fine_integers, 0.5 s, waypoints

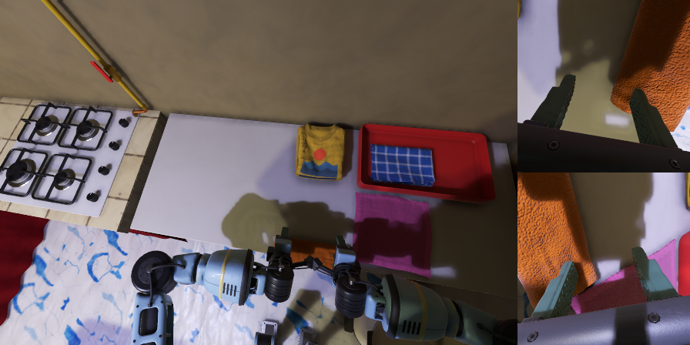R 518 -105 65, 58 0 -82, 82 0 58, 60. L 521 71 65, 58 0 -82, -82 0 -58, 60. Base. Camera 450 56 898, 33 15 -93, 15 -98 -11
51815,-10519,6540,18743,18675,5949,5981,52079,7057,6523,-18731,18658,-5883,5987,0,0,0

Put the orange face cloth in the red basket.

44406,-12268,5857,16467,16433,8663,5981,44648,8227,5708,-16378,16549,-8612,5987,-4,-1,1
